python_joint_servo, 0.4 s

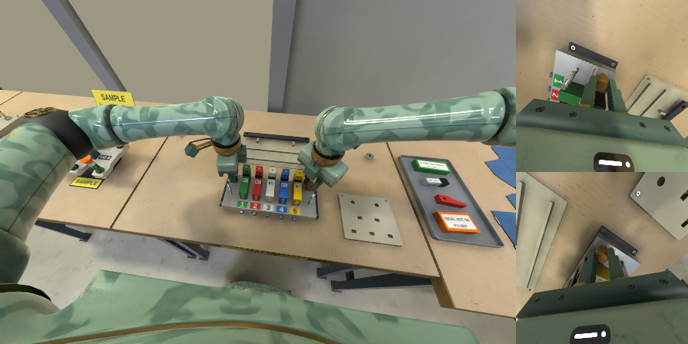R joints 106 30 -112 111 112 -83 148, 438 -112 65, 1 0 -100, -69 -72 -1, 21. L joints 84 34 -86 111 112 -110 -150, 439 121 64, 0 0 -100, 99 15 0, 21. Torso joints 292. Base. Camera 157 9 496, 57 7 -82, 13 -99 0
right.servo_j([1.845, 0.523, -1.960, 1.937, 1.953, -1.451, 2.583])
right.gripper.move(0.021)
left.servo_j([1.464, 0.598, -1.504, 1.934, 1.956, -1.916, -2.612])
left.gripper.move(0.021)
torso.move(0.292)
base.move(0.000, 0.000, 0.000)

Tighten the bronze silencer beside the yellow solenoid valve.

right.servo_j([1.898, 0.500, -2.026, 1.938, 1.966, -1.385, 2.969])
right.gripper.move(0.000)
left.servo_j([1.379, 0.588, -1.403, 1.933, 1.960, -2.016, -2.999])
left.gripper.move(0.001)
